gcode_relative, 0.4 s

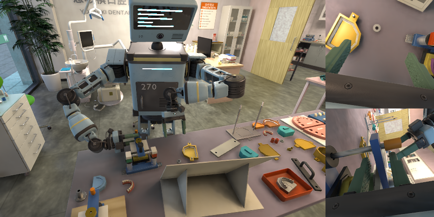R 348 -114 102, -25 97 1, -1 -1 100, 32. L 368 91 149, 40 11 -91, 24 -97 -1, 92. Base. Camera 1057 -15 678, -87 5 -48, 4 100 2

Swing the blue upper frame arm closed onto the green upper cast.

T1 G91 G1 X15.6 Y-54.2 Z5.4 A-0.1 B0.4 C0.0 S59.6
